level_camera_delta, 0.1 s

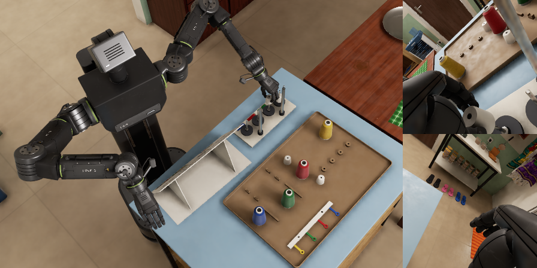R -298 1368 573, 0 100 0, 49 0 -87, 81, tips 13 -10 103, 18 89 104, 3 90 105, -11 90 102, -24 88 86. L 127 1635 1196, 3 100 1, -78 1 62, 22, tips 13 -20 104, 20 -55 105, 5 -55 105, -8 -36 47, -18 -35 43. Base. Camera 1763, -9 84 53, 99 11 0

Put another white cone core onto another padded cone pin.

R500500500 L499533500500500500485t501488497i499505499m500505498r500501501l500500500 B500500500
